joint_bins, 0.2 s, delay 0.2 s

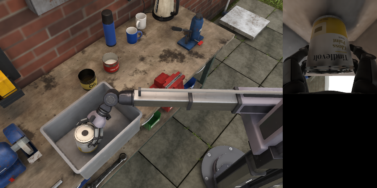R joints -87 192 230 39 -58 -147, -34 1040 99, -51 56 -65, -74 -68 0, 98, tips 19 -58 148, 18 56 147, -18 53 147, -18 -55 147. Torso joints 790. Camera -461 781 1110, 56 -2 -83, -2 -100 1

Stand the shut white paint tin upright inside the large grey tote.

128 128 128 127 127 128 167 128 128 128 128 128 128 128 128 128 128 128 128 127
